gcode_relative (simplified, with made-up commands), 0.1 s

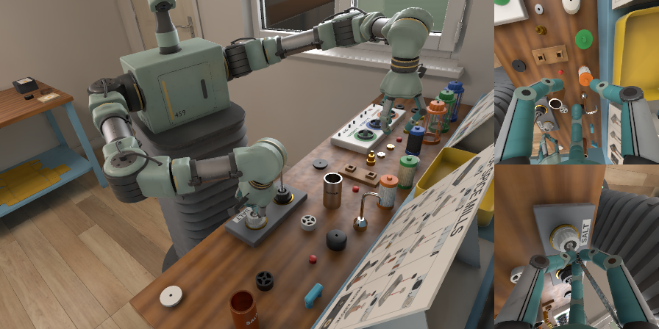R 436 -6 94, -46 8 -88, -85 23 47, 7, tips 0 -9 145, 11 7 147, -10 7 146. L 557 378 236, 0 0 -100, 81 59 0, 47, tips 0 32 147, 27 -16 147, -28 -16 147. Base. Camera 1023 -326 680, -73 39 -56, 54 84 -11

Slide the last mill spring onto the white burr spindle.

T1 G91 G1 X0.0 Y-0.3 Z-2.1 A0.0 B0.0 C0.0 S0.0
T2 G91 G1 X0.0 Y0.0 Z0.0 A0.0 B0.0 C0.0 S47.5
